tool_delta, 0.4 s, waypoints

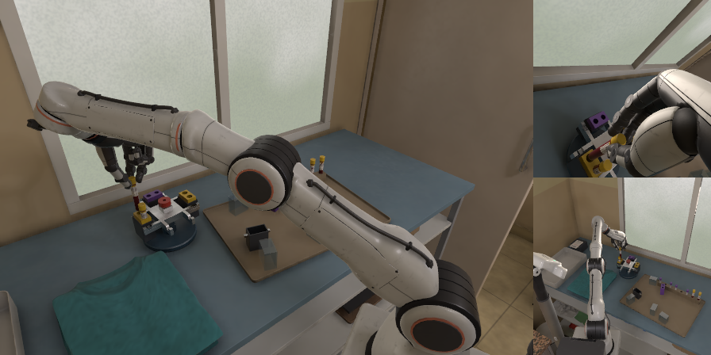R -355 478 773, 4 100 6, 28 -7 96, 9, tips 21 51 176, 34 81 178, 9 82 178, -15 61 80, -31 60 72. Base. Camera 709, 1 52 85, 100 -1 0

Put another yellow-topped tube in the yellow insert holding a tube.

R501498503499500500491t501512497i499495498m500494498r500500500l501499501 B500500500
